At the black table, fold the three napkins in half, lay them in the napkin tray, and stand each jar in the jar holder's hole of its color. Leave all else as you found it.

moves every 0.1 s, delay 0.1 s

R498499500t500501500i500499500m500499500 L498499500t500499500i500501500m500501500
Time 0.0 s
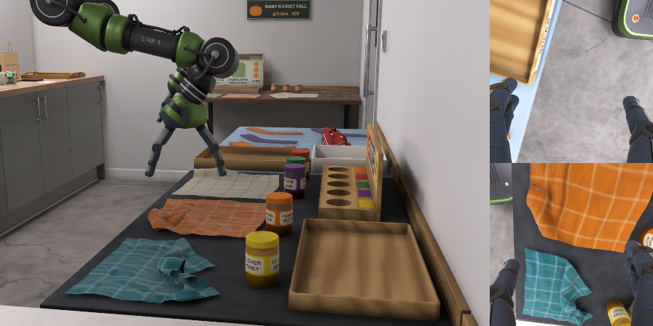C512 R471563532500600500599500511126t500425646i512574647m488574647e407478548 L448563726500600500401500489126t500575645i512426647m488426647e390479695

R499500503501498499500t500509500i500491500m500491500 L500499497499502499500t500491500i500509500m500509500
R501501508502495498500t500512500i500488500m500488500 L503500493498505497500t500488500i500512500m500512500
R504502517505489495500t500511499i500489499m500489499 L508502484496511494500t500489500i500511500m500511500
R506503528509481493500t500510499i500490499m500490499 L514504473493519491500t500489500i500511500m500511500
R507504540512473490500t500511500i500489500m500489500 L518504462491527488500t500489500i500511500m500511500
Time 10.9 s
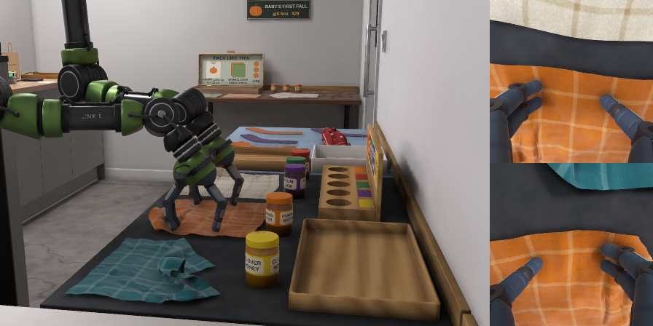C512 R475593534499600500402499518072t500455646i512544647m488544647e374526522 L483593582498600500598502482071t500545645i512456647m488456647e393526628

R499503500 L499503500
R499503500 L499504500
R499504500 L499504500
L499505500
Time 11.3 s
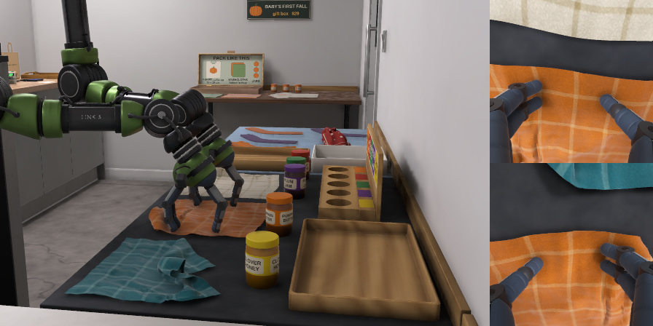C512 R475594534499600500402499518071t500455645i512544647m488544647e374526522 L483594582499600500598501482071t500545645i512456647m488456647e393526628

R499503500 L499504500
hold
R499502500t500499500 L499503500
hold
hold
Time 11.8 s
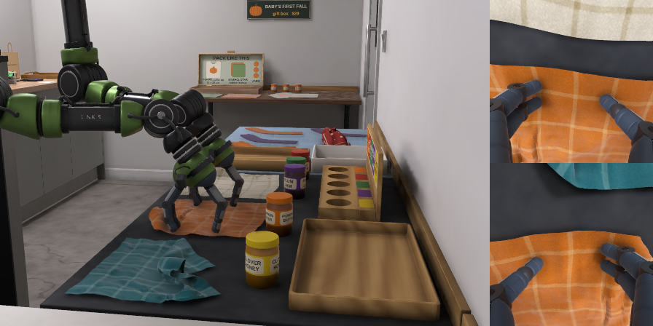C512 R475594534499600500402499518071t500456645i512544646m488544646e374526522 L483594582499600500598501482071t500544645i512456646m488456646e393526628

Rt500504500i500496500m500496500 Lt500496500i500505500m500504500
Rt500505500i500495500m500495500 Lt500495500m500505500
L499502501
Rt500505500i500495500m500495500 Lt500494500i500505500m500505500
Rt500505500i500495500m500495500 Li500505500m500505500
Rt500505500i500495500m500495500 Li500505500m500505500
Rt500505500i500495500m500495500 Lt500495500i500505500m500505500
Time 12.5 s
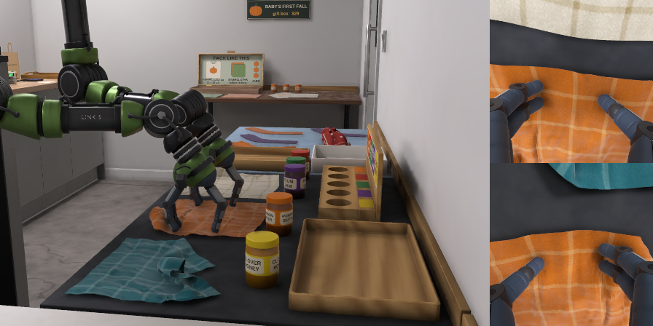C512 R475594534499600500402499518064t500459645i512540647m488540646e374526522 L483594582499600500598501482065t500541645i512459646m488460646e393526628

Rt500505500i500495500m500495500 Lt500495500i500505500m500505500
Rt500505500i500495500m500495500 Li500505500m500505500
Rt500501500i500495500m500495500 Lt500495500i500505500m500505500
Rt500503500i500498500m500498500 Li500505500m500505500
Rt500506500i500496500m500496500 Lt500495500i500499500m500499500
Rt500510499i500493499m500493499 Lt500497500i500502500m500502500
Rt500510499 Lt500493500i500505500m500505500
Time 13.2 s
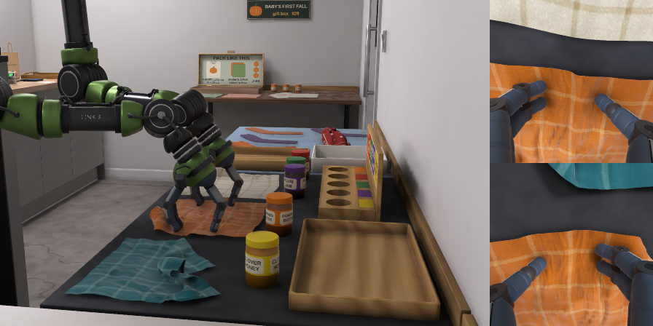C512 R475594534499600500402499517057t500462645i512536646m488536646e374526522 L483594582499600500598501482060t500538645i512461646m488461647e393526628

R498502500t500510499i500493499m500493499 Lt500491499i500508499m500508499
Rt500509499i500493500m500493500 Lt500491499m500508499
Rt500508499i500494500m500494500 Lt500491498i500508499m500508499
Rt500507499i500494500m500494500 Lt500492499i500507500m500507500
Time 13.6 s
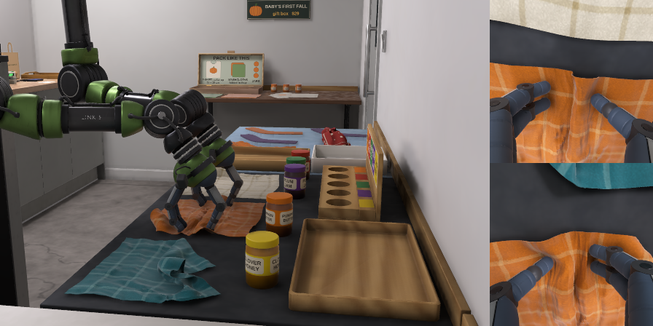C512 R475594534499600500402499518041t500472644i512529646m488530646e374526522 L483594582499600500598501482046t500531644i512468646m488468646e393526628

R499502500t500506499i500494499m500493499 L498502500t500493499i500506500m500507500
Rt500505499i500494499m500493499 Lt500494500i500506500m500507500
Rt500504499i500494499 Lt500495500i500506500m500507500
Rt500504500i500495500m500493500 Li500506499m500508499
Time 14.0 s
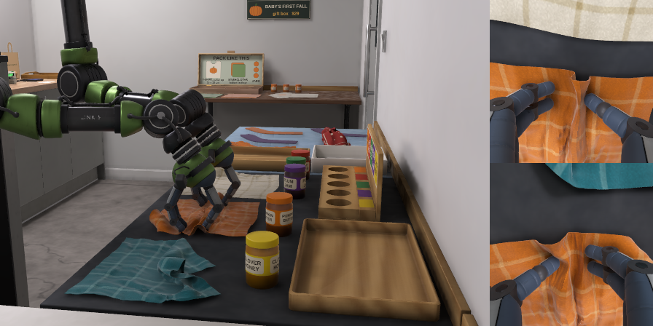C512 R474594534499600500402499517030t500478643i512524645m488526645e374526522 L482594582498600500598502482034t500523644i512473646m488471646e393526628

Ri500496500 Lt500496499i500506499m500509499
Ri500496500m500493499 Lm500510499
Rt500503500i500496500m500492499 Lt500497500i500503500
Rm500492499 Lt500498500i500502500m500510499
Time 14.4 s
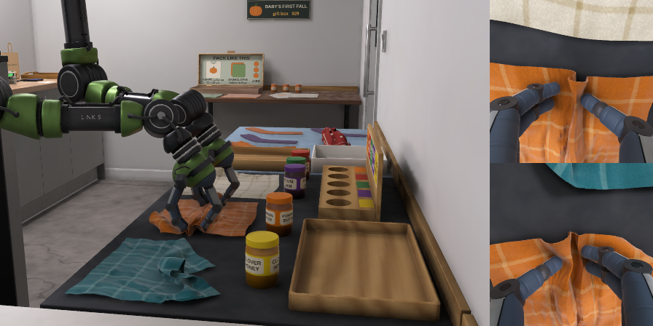C512 R474594534498600500402498517023t500481643i512519645m488524646e374526522 L482594582498600500598502482026t500519643i512479645m488473646e393526628

Rt500503500i500497500 Lt500498500i500502500
Rt500503500i500497500m500493500 Lt500497500i500503500m500509499
Ri500497500 Lm500509499
Rt500503499i500497499m500493499 L501501500t500498500i500502500m500509499
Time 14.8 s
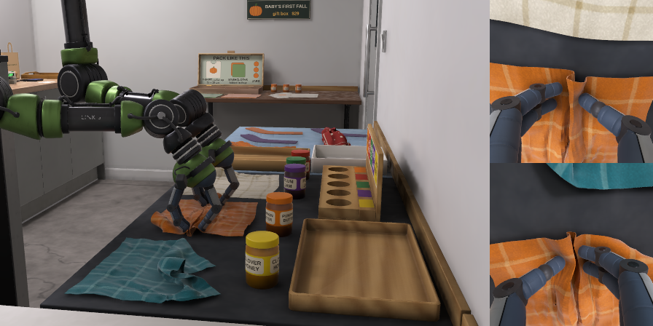C512 R474594534499600500402499517017t500484643i512516645m488521646e374526522 L483594582498600500598502482021t500516643i512482645m488476646e393526628

Ri500497500m500492499 Lt500498500i500503500m500509499
Rt500502500 Lt500498500
Rt500502500i500498500 Lt500497500i500503500m500507499
Rt500502500m500494499 Lt500497499i500503500m500506499
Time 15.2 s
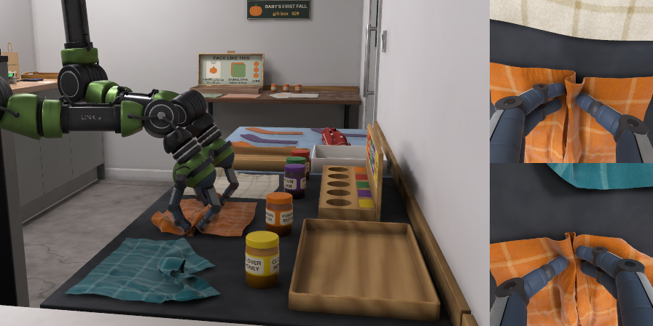C512 R474594534498600500402498517012t500487643i512513645m488518646e374526522 L483594582498600500598502482014t500514643i512484645m488482645e393526628

Rt500502500i500498500m500494499 Lt500497499m500505499
Rt500502500m500493499 Li500503500m500504500
Ri500497500 Lt500498500m500503500
Rt500502500i500497499m500494499 Lt500498500m500503500
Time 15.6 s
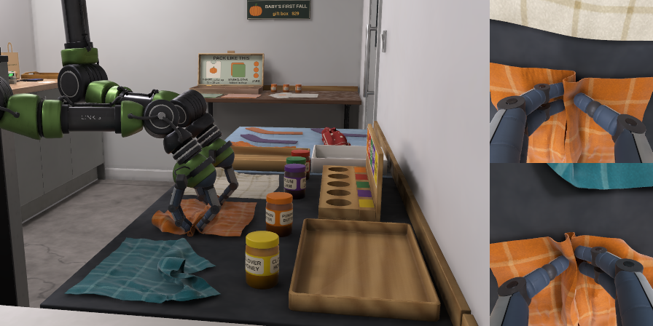C512 R474594534499600500402499517008t500489643i512513645m488514645e374526522 L483594582498600500598502482008t500511642i512486645m488486645e393526628

Rt500507498i500493498m500491498 Lt500493498i500507498m500507498
Rt500512495i500488496m500489496 L500501500t500488495i500511496m500511496
Rt500512494m500490496 L500502500t500489495i500511496m500511496
Rt500510495i500487495m500492497 Lt500491496i500508497m500509497
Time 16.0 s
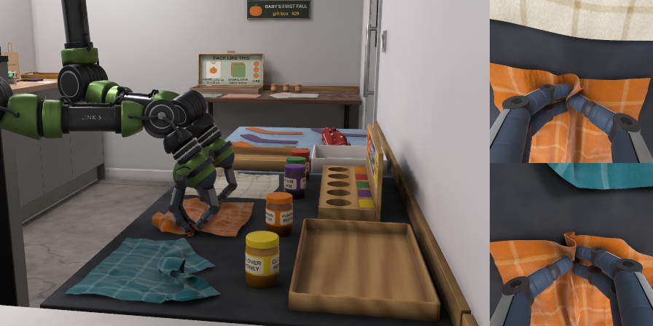C512 R475594534499600500402499518000t500494641i512509644m488508644e374526522 L483594581498600500598502482000t500505641i512492643m488491644e393526628

Rt500509496 L499501501
Ri500491497
Li500508498m500509497
Ri500491497m500491497
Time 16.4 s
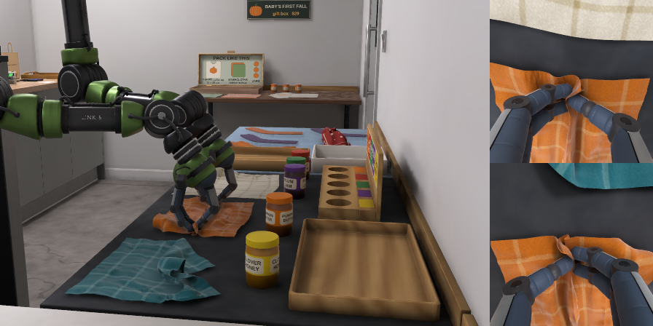C512 R475594534499600500402499517000t500494642i512507644m488507644e374526522 L483594581499600500598501482000t500505641i512493644m488492644e393526628

Rt500510496 Lt500491496i500508497
Ri500491496
Ri500490496 Lt500490496m500509497
R499501500t500511495m500490496 L499500501i500508497
R498499500 L499498501m500510496
R498492500 L499492501t500490495i500509496
R498483499 L498482501m500511496
R499468499i500490496 L498468501500500499500
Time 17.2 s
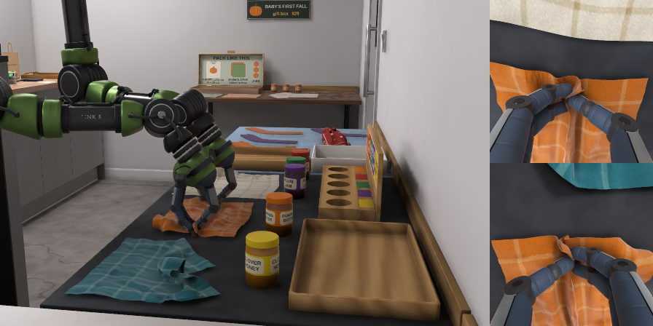C512 R475592534499600500402499517000t500495642i512506644m488506644e373526522 L483592582498600500598502482000t500505642i512493644m488492645e393526628

R499454499 L498453501
R501442499500500499500 L501441501t500489495i500509496
R505435499t500511495i500490496 L505433501500500498500
R513432498500500498500m500490496 L513432500500500498500
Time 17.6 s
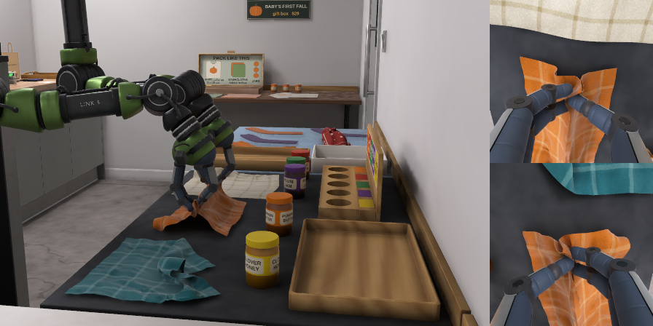C512 R475577534500600500402500518000t500495642i512506645m488506644e373526522 L483577582500600500598500482000t500505642i512493644m488493645e392526629

R522433497500500497500 L523433499499500497500i500510496m500511495
R532436496499500496500 L533436498499500496500
R542440496499500495500 L542440498499500495500
R549447495499500495500t500512494i500489495 L549446498499500494500
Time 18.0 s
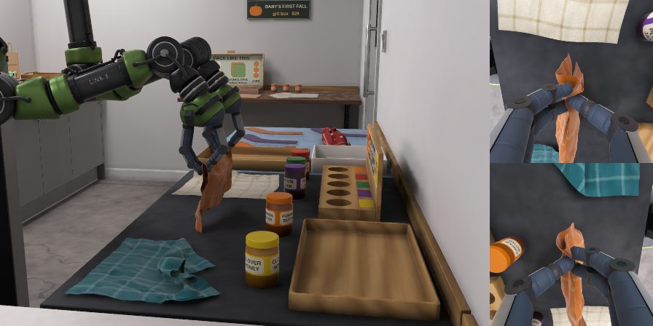C512 R483558533503600500402503517000t500495642i512506645m488506644e382525523 L492557581504600499598496482000t500505642i512493645m488493645e399525625

R556455495499500494500 L556455497499500494500
R561467495499500493500 L562467496499500494500
R567478494498501493500 L567478496499500493500
R571488494498501492500 L572487496499500492500
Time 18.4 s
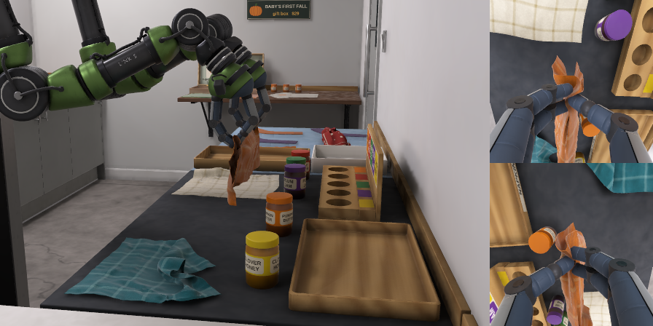C512 R501546532510600499402510518000t500495642i512506645m488506644e398522525 L510546579510600498598490482000t500505642i512493645m488493645e414522618

R574494494498501492500 L574494496499500492500
R575498494498500492500 L576497495499500492500
R576499493499500491500 L576499495499500491500
R573500493499500492500 L573499496499500491500
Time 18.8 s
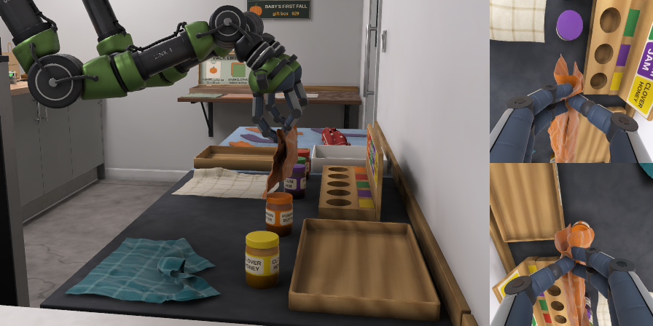C512 R524545530517599497403517518000t500495642i512506645m488506645e414515526 L533544578517598497597483482000t500505642i512493645m488493645e429516614

R567500494499500492500 L567500496499500492500
R554500495499500493500 L555500497499500493500
R540500496 L541500498
R524500497499500496500 L525500499499500496500
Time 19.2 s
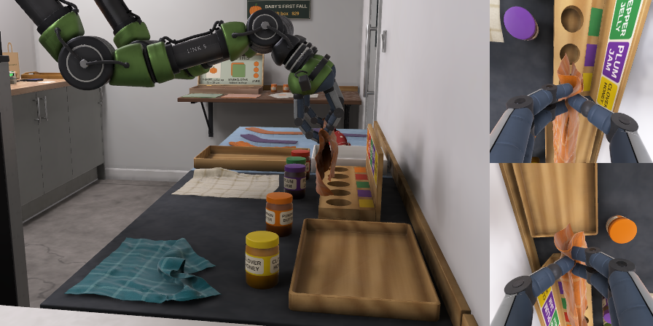C512 R543545528523597496404524518000t500495642i512506645m488506645e427507526 L552544576524597496596476483000t500505642i512493645m488493645e441509611

R512499498 L513499500
R504500499
hold
hold
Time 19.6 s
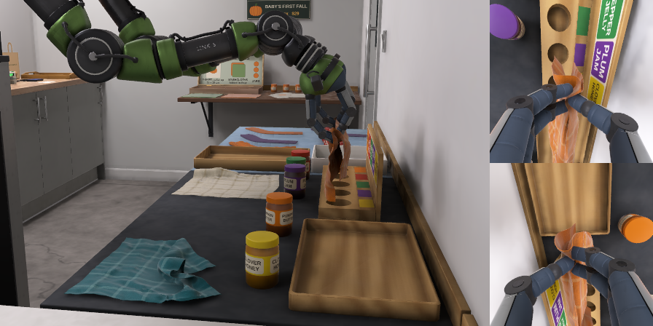C512 R546544528525597495405525517000t500495642i512506645m488506645e429505526 L555544576526597495595474483000t500505642i512493645m488493645e443507610

hold
hold
B500499500
B503492500
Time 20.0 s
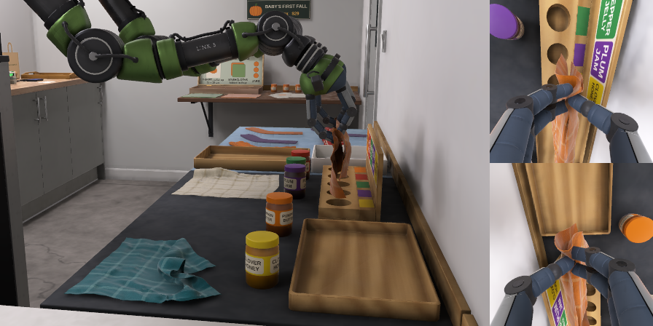C512 R546544528525597495405526517000t500495642i512506645m488506645e429505526 L555544576526597495595474483000t500505642i512493645m488493645e443507610

B507482501
B512469501
B515458501
B518448501
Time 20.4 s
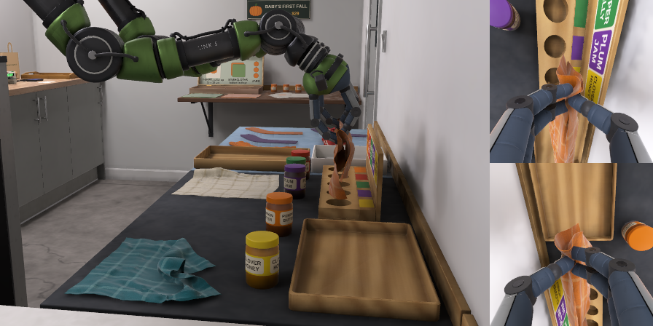C512 R549544518525597495405526517000t500495642i512506645m488506645e432505515 L557544566526596495595474483000t500505642i512493645m488493645e445507599

B521442502
B523438502
B524436502
B523436502
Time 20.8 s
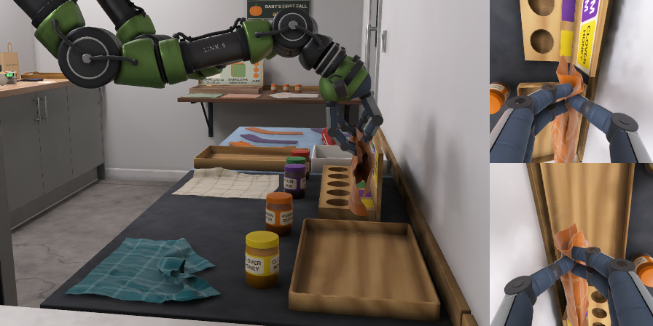C512 R553544491525597496405526517000t500495642i512506645m488506645e436505489 L562544539526597495595474483000t500505642i512493645m488493645e449507573

B522439502
B520444502
B518452501
B514461501
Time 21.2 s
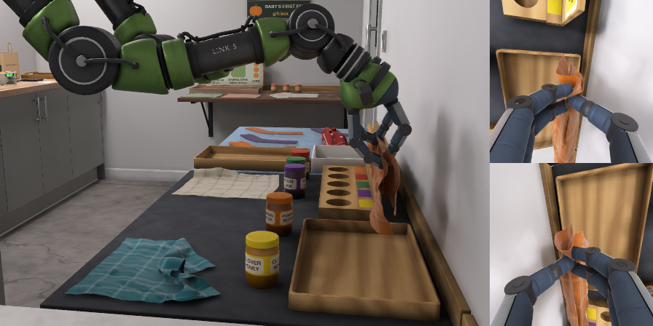C512 R558545467525597496405526516000t500495642i512506645m488506645e441505465 L566544515526597496595474484000t500505642i512493645m488493645e453507550

B510472501
B506484501
hold
hold
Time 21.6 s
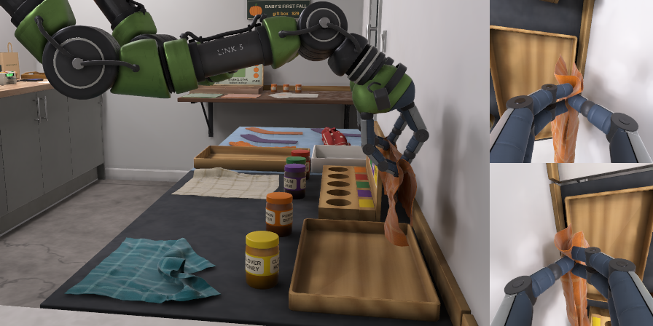C512 R560545459525597496405526516000t500495642i512506645m488506645e442505457 L568544507526597496595474484000t500505642i512493645m488493645e455507542

hold
hold
hold
hold
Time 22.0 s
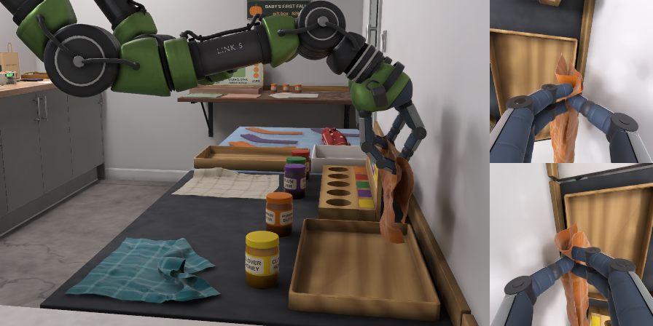C512 R559544461525597496405526516000t500495642i512506645m488506645e442505457 L567544509526597495595474484000t500505642i512493645m488493645e455507542

R499500498 L499499499
hold
hold
R498499501
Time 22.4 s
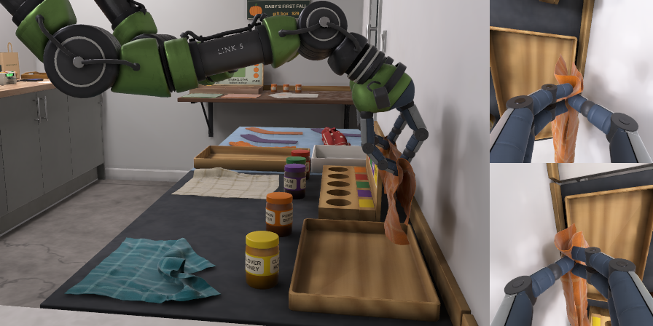C512 R560544460525597496405526516000t500495642i512506645m488506645e442505457 L568543508526597496595474484000t500505642i512493645m488493645e455507542

hold
hold
hold
hold
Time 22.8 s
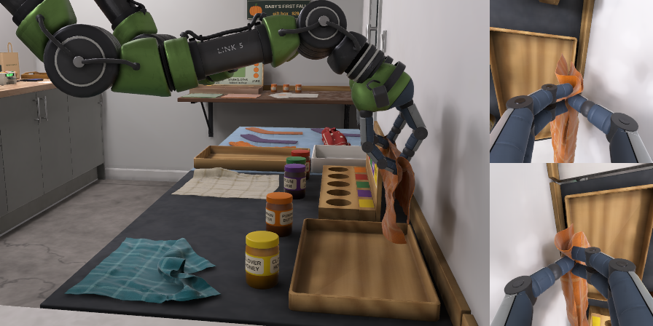C512 R559544461525597496405526516000t500495642i512506645m488506645e442505457 L568543508526597496595474484000t500505642i512493645m488493645e455507542

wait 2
R498505500500500499500 L498505500500500499500
R498510499 L498511499
R498521498500500497500 L498522498500500497500
R498531497499500496500 L498532498499500496500
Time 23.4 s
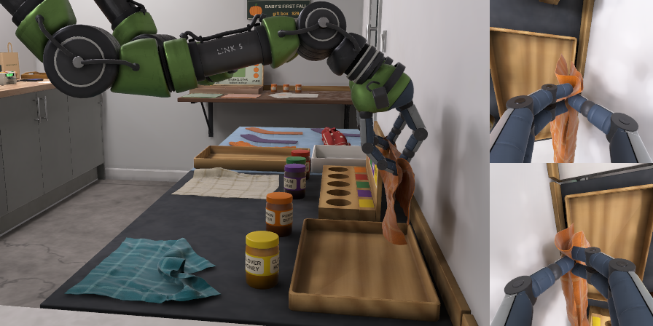C512 R559545461526596496405526516000t500495642i512506645m488506645e442505457 L568545508526596496595473484000t500505642i512493645m488493645e454508542

R497542496499500494500 L497543497499500494500
R497549495499500493500 L497549497499500493500
R493552496499500491500 L494552497499500492500
R489551497499500490500 L490552498499500491500
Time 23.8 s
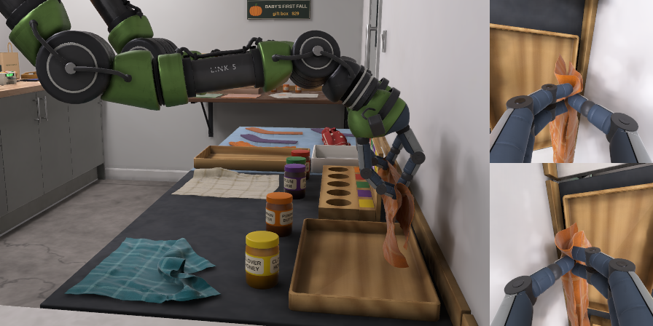C512 R559557460531595495407532516000t500495642i512506645m488506645e438508457 L568557507532595495593468484000t500505642i512493645m488493645e451510542

R482549499499500489500 L483549499498501489500
R476544501498500488500 L476545502498501488500
R471541503498500488500 L470541504498500487500
R467537505498500488500 L468537505498500488500
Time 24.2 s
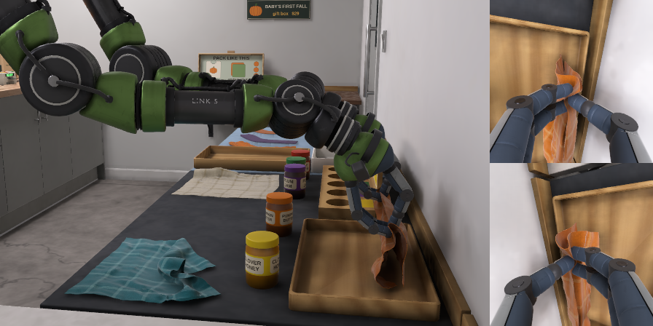C512 R555572459542591493411542516000t500495642i512506645m488506645e430513456 L564572507542591493589458485000t500505642i512493645m488493645e443515544

R467534505498500489500 L467534505498500489500
R469532505498499490500 L469532505498501490500
R472529504499499492500 L472529504499501492500
R476525504499499494500 L476526504499501493500
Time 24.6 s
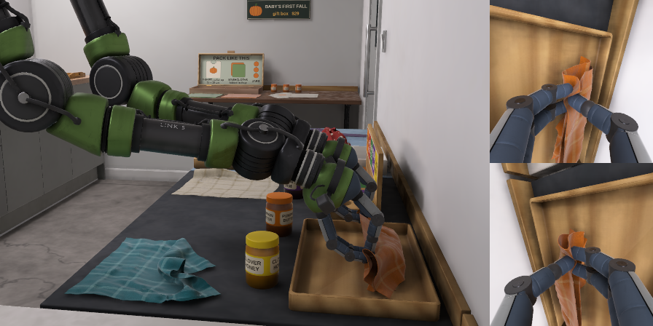C512 R547582461552585491416553515000t500495642i512506645m488506645e420518456 L555581509552585492584447486000t500505642i512493645m488493645e433520547

R481520503500499495500 L481520503
R486514502 L485515502
R491508501500500498500 L491508501499500498500
L494504501
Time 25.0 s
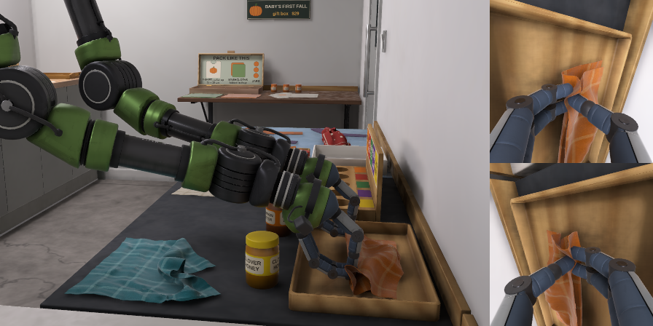C512 R541588462556582491419557514000t500495642i512506645m488506645e416520456 L550587509556582491581443486000t500505642i512493645m488493645e429521548

R497501500 L497501501500500499500
hold
R498500500
L498500500
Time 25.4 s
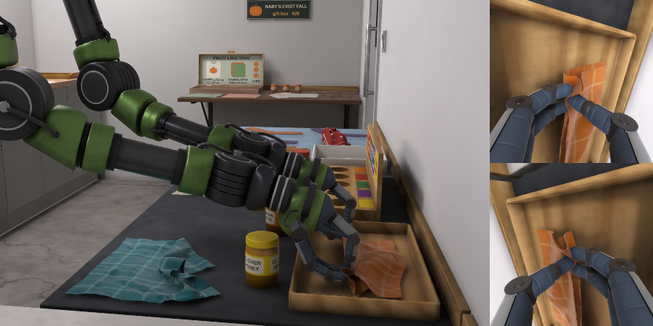C512 R541588462556582491419557514000t500495642i512506645m488506645e416520456 L549588509557582491581443486000t500505642i512493645m488493645e429521549

hold
hold
hold
Rt500511494i500490495
Rt500505497i500495497m500495497 Lt500495498i500505498m500506497
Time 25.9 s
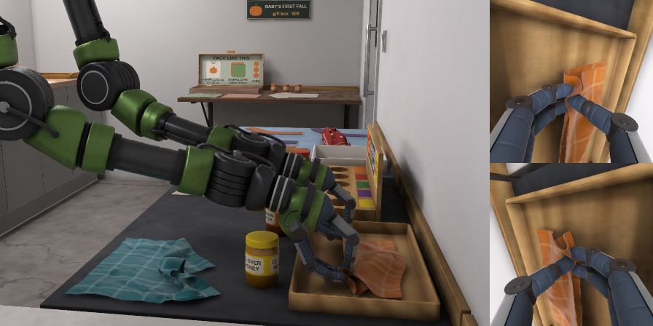C512 R541588462556582491419557514000t500495642i512506645m488506645e416520456 L549588509557582491581443486000t500505642i512493645m488493645e429521549

Rt500494501i500505500m500505500 Lt500507502i500495501m500496500
Rt500486503i500512502m500512502 Lt500514503i500489501m500489501
Rt500485503i500513502m500513502 Lt500516504i500488502m500488502
Ri500509502m500509502 Lt500511502m500491501
Rt500496501 Lt500504501m500496501
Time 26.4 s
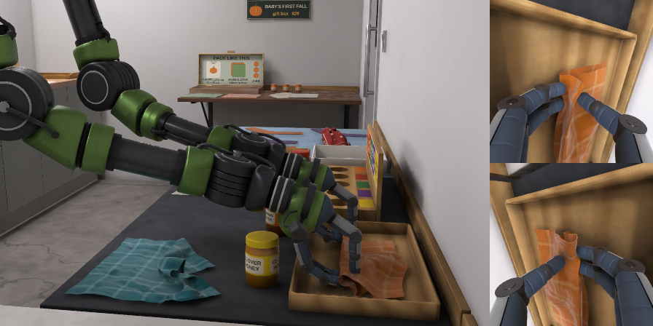C512 R541589462556582491419557514020t500481645i512518646m488518646e416520456 L549589510557582491581443486020t500519645i512482647m488482647e429521549

Ri500501500 Li500499500m500499500
L499498500
R496496501 L497496501
R493493501 L494493502
R487487503 L488487504
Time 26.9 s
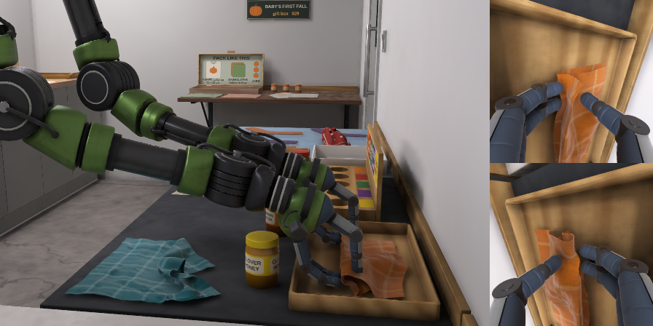C512 R540588462556582491419557514022t500480645i512519647m488519647e415520456 L549588510557582491581443486022t500520646i512481647m488481647e428521549

R482481503 L483480505
R478473504500500501500 L477473506500500502500
R474468505500500504500 L474467506500500504500
R472462505501501508500 L471462506501500509500
